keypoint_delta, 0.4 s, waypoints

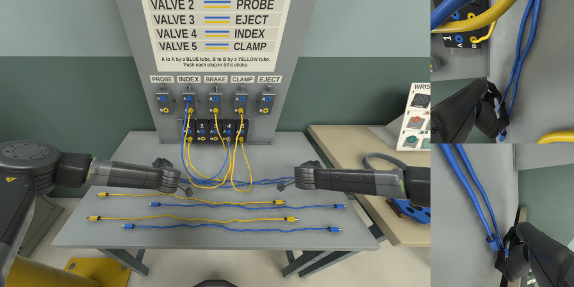R 431 560 400, 72 69 -5, 7 0 100, 1, tips 18 35 105, 18 60 107, 6 44 65, -10 40 58, -21 40 53. L -258 559 423, -71 69 13, -18 1 -98, 1, tips 18 -35 106, 19 -59 107, 7 -43 64, -9 -41 58, -21 -41 52. Base. Head 0 38. Camera 561, 0 66 75, 100 0 0

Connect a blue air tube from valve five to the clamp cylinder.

R500463495499503515496503506t501514492i503483490m500501497r500501499l500501498 L501471498501499507499500498t503481489i503520488m500499498r499499499l500499499
